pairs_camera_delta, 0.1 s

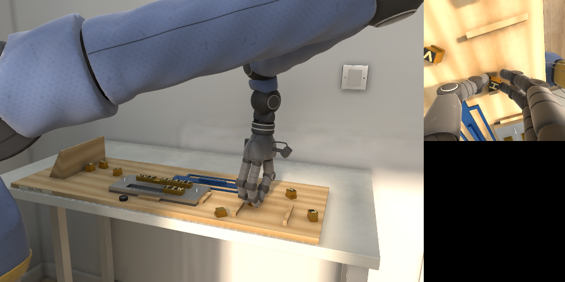R 121 151 1014, -7 97 23, -65 13 -75, 20, tips 0 -22 176, 15 20 178, -15 21 178. Base. Camera 447, 1 -97 -26

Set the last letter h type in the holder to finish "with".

position x=+0 y=+0 z=+0 grip=-8 thumb thumb_x=+0 thumb_y=+4 thumb_z=+0 index index_x=+0 index_y=-5 index_z=+0 middle middle_x=+0 middle_y=-4 middle_z=+0 | base forward=+0 left=+0 turn_left=+0.0
